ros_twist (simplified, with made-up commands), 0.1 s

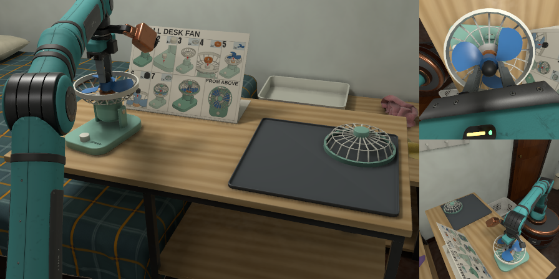R 838 427 972, 0 0 -100, 96 27 0, 39. Base. Camera -206 -525 1506, 76 43 -49, 48 -88 -2

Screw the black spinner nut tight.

twist: {linear: {x: 0.000, y: 0.000, z: 0.000}, angular: {x: 0.00, y: -0.01, z: 2.01}}
gripper: {position: 0.039}
cmd_vel: {linear: {x: 0.000, y: 0.000}, angular: {z: 0.00}}
